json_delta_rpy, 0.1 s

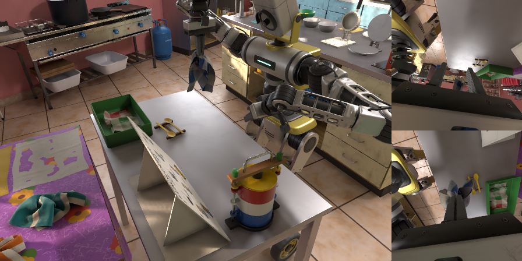R 328 -130 384, 0 0 -100, 100 -10 0, 2. L 278 140 207, -13 -70 -71, 98 -18 0, 48. Base. Camera 920 800 757, -43 -71 -56, -84 53 -4

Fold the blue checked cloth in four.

{"right": {"position": {"x": -0.8, "y": -0.9, "z": -0.2}, "grip": 0.01}}
